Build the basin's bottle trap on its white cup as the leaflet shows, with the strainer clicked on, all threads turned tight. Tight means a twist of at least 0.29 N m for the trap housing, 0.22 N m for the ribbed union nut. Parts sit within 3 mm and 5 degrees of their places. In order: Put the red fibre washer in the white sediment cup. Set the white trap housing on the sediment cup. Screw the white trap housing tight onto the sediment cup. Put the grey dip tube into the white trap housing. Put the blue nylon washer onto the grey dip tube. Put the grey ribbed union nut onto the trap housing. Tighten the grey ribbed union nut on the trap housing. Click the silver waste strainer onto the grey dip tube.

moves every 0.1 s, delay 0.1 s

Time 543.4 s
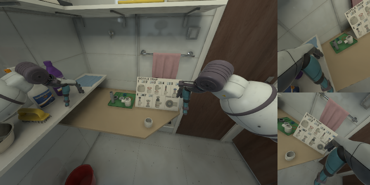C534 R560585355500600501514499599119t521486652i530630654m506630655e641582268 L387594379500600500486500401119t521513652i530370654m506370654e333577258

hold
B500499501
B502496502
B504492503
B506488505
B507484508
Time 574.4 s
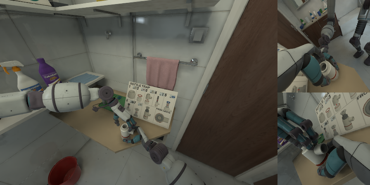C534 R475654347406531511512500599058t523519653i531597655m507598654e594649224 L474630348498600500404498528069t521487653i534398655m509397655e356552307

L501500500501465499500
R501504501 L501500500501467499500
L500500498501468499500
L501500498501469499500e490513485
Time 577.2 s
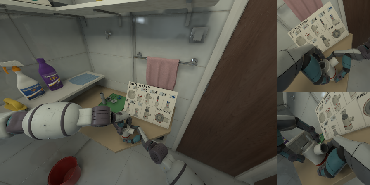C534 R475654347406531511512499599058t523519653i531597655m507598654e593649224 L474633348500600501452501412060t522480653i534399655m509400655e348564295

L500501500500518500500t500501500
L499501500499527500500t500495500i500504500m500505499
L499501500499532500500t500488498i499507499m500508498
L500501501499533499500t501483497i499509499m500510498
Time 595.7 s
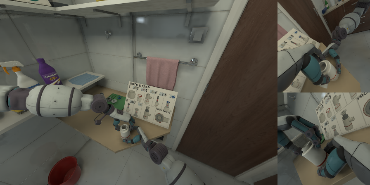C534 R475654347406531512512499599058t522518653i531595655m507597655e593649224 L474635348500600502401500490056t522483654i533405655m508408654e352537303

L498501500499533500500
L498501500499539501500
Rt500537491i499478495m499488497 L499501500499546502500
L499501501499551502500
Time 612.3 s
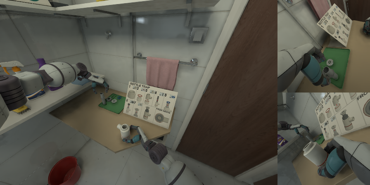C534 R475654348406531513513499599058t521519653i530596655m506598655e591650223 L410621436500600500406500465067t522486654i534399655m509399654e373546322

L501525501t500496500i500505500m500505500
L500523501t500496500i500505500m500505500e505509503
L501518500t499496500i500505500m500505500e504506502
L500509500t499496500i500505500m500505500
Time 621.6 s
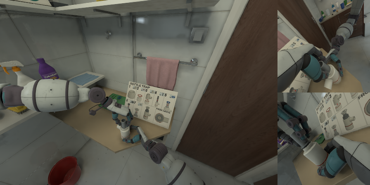C534 R475654347406531511512499599058t523519653i530597655m507598655e594649225 L473621349505600499400505497027t522467653i535419655m509421655e349536300

L500473503499499500500t500508500i499491499m500489499
L495477516499494501500t500510500i499489500m500488500
L491482532499490501500m500491500
L488488544500487500500t499503500e503493503
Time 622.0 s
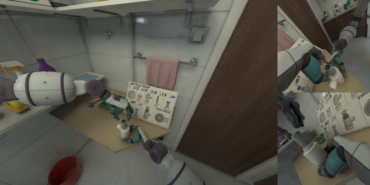C534 R475655348406531511512499599058t522519653i530597655m507598655e594649226 L472610356505600498401505489049t522477653i534408655m509408654e349533299

L487494550500485501500e505493506
L486497552500485501500e508494509
L486499552500485501500t500499500e509494510
L486500553501485501500e510496511
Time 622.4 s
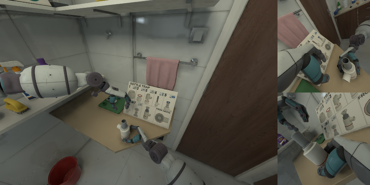C534 R474655348406531511512499599058t522519653i530597655m507598655e594649226 L467608375505600498405504470051t521478653i534407655m509407654e351531302

Re497502497 L486503552501485501500e512497513
L485505552501485501500e513498514
L485506552501485501500e515497515
L485508552501485501500e517500517
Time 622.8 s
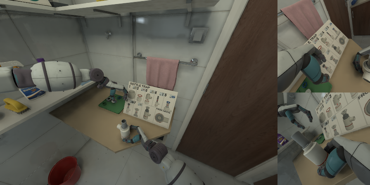C534 R474654347406531511512499599058t523519653i530597655m507598655e593649225 L461609397504600499413503450050t521477653i534407655m509406654e356529307

L486509552501485501500e518500517
L486516550501485502500e521501519
L486514551502484501500e522500519
L486518550501484501500e524504520
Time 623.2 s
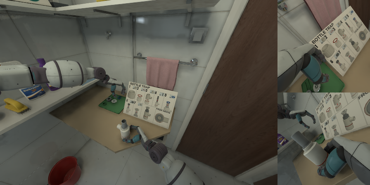C534 R475655348406531511512499599058t522519653i530597655m507598655e593649225 L455614419503600499427502432050t521477653i534407655m509406654e364530315

L486521549501485501500e526508521
L487523548501485502500e529508521
L487526547501485502500e531509520
L488529545502485502500
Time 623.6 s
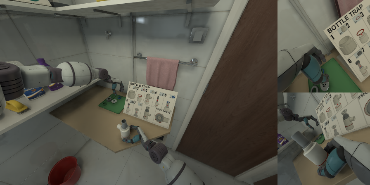C534 R475655348406531511512499599058t522519653i530597655m507598655e593649225 L450622439502600499444500417050t521477653i534407655m509406654e376533324

L489534542502485502500
L490538537502485502500
L492542532501485501500
L494541522501487501500e532520513
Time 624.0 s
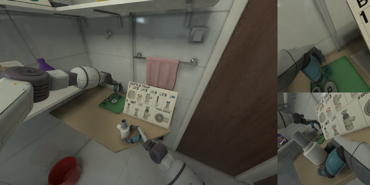C534 R474655347406531511512499599058t522519653i530597655m507598655e593649225 L445637455501600499463500407050t521477653i534407655m509406654e391542332

L497537513502489502500
R500504500500500500500 L498525506502494502500
L499515502501498501500
L499507501
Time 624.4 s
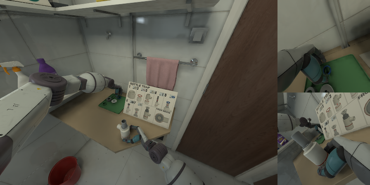C534 R474655348405531511512499599058t522519653i530597655m507598655e593649225 L444650460501600500475500403050t521477653i534407655m509406654e401550336

L500504500
hold
hold
hold
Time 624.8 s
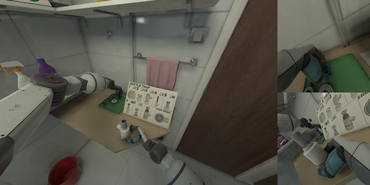C534 R474655348405531511512499599058t522519653i530597655m507598655e593649225 L444651460500600500476500403050t521477653i534407655m509406654e402551336

L500508501
L501515502
L501513501
Rt498536491i500476495 Li500499500
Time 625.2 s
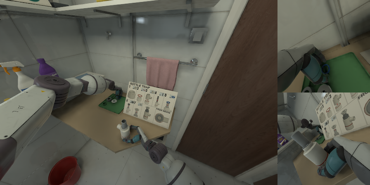C534 R474655348405531511512499599058t522519653i530597655m507598655e593649225 L444654461500600501476501403049t521477653i533408654m509406654e403553337

hold
Li500498500
L501505500
hold
hold
L500506500i501497501
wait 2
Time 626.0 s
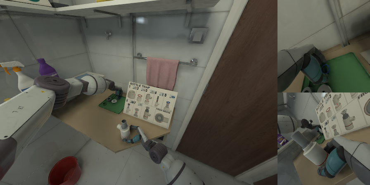C534 R474655348405531511512499599058t522519653i531597655m507598655e593649225 L444654461501600501476501403049t521477653i534408654m509406654e403554337

Li500496501
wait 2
L501505500t500497500i500502500m500503500
L501504500t500495500i500504500m500505500
Li500505500
Lt500496500m500505500
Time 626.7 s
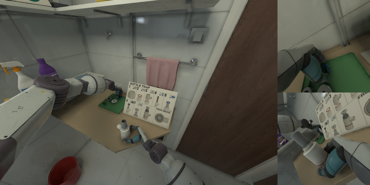C534 R474655348405531511512499599058t522519653i531597655m507598655e593649225 L444654461501600501476501403042t521473653i533410655m509411654e403553337

Lt500497500i500505500m500505500
Lt500497500i500505500m500505500
Lt500496500i500505500m500505500
Lt500496500i500505500m500505500
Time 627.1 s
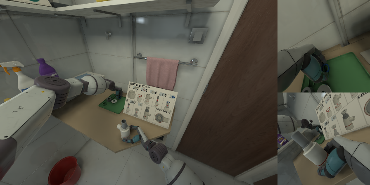C534 R474655348405531511512499599058t522519653i531597655m507598655e593649225 L444655461500600501476501403034t522470653i534415655m509416654e403554337

Lt500499500i500501500m500501500
Lt500496499i500502499m500501499
Lt500495499
Lt500493499i500504499m500504499
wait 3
